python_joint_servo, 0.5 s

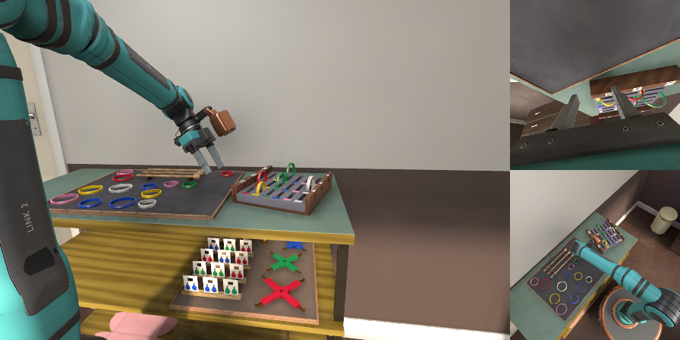R joints 20 -4 117 -32 77 112, 495 -279 99, -28 -45 -85, 85 -53 1, 60. Camera -340 -292 314, 95 -13 -27, -14 -99 -3
arm.servo_j([0.347, -0.077, 2.035, -0.554, 1.344, 1.960])
arm.gripper.move(0.060)

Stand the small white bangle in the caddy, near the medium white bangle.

arm.servo_j([0.006, -0.108, 2.182, -0.667, 1.547, 2.286])
